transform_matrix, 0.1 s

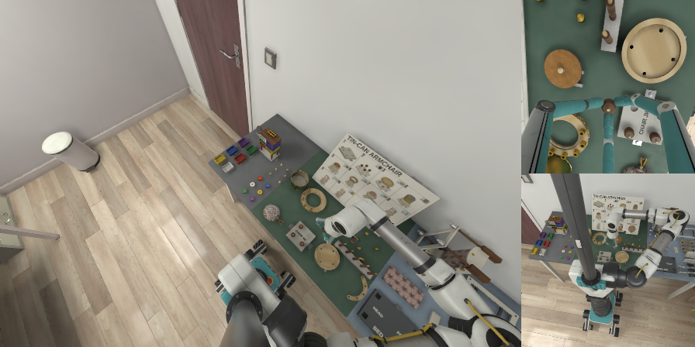R 429 -43 887, 10 3 -99, -93 37 -8, 18, tips 0 -14 198, 13 9 199, -13 8 199. Base. Camera 107 39 1780, 30 33 -89, 74 -68 -1
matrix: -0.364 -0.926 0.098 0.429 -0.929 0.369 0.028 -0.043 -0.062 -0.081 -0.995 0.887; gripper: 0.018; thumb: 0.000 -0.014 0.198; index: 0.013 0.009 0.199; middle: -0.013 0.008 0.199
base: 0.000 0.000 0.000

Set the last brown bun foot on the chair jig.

matrix: -0.102 -0.989 0.107 0.383 -0.994 0.106 0.039 -0.020 -0.050 -0.103 -0.993 0.874; gripper: 0.003; thumb: 0.000 -0.006 0.196; index: 0.000 0.001 0.194; middle: 0.001 0.000 0.193
